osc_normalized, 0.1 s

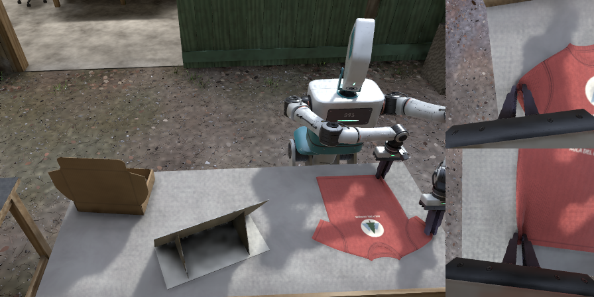R 317 148 814, 0 -3 -100, 1 -100 3, 12. L 637 238 817, 29 -2 -96, 0 -100 3, 16. Base. Camera 1473 -596 2045, -75 0 -66, 2 100 -2

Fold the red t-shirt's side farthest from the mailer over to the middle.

[0.002, -0.001, 0.000, 0.004, -0.002, 0.000, 0.86, 0.002, -0.006, 0.000, 0.005, -0.002, -0.006, 0.79, 0.000, 0.000, 0.000]
